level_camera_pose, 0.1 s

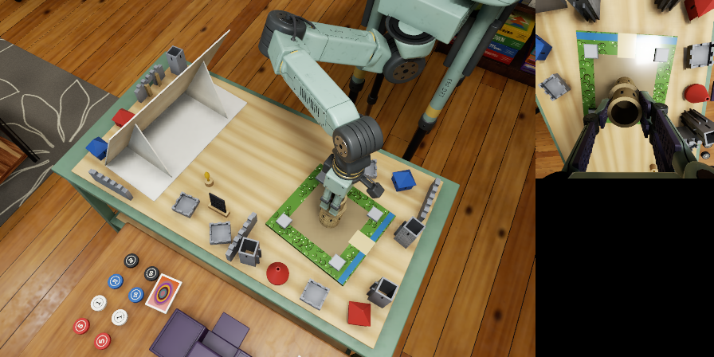R 159 838 403, 0 100 0, -61 0 -79, 44. Base. Camera 985, 0 88 48, 100 0 0
R540710351500600500439500421044 B500500500

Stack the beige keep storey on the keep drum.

R540711351500600500439500421034
